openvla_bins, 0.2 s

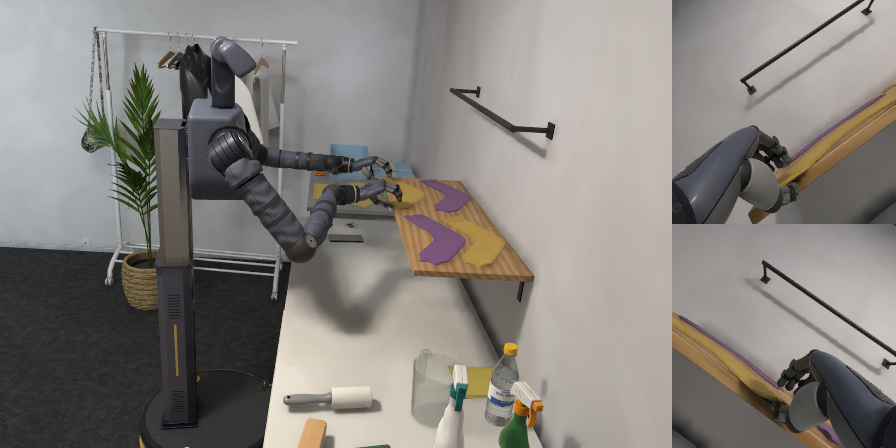R 198 -78 1957, 76 53 38, 62 -77 -16, 22, tips 16 31 123, 21 66 125, 4 69 125, -13 66 121, -27 67 109. L 194 -183 2243, 76 65 7, -62 69 38, 27, tips 15 -23 124, 21 -64 125, 4 -66 125, -13 -65 122, -27 -67 109. Base. Camera 1042, 6 -93 -35

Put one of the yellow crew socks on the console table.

128 128 128 128 128 128 64 128 127 128 128 126 128 128 127 128 128 126 128 128 125 128 128 128 128 128 128 128 47 128 123 127 128 130 128 128 128 128 128 130 128 128 131 128 128 128 128
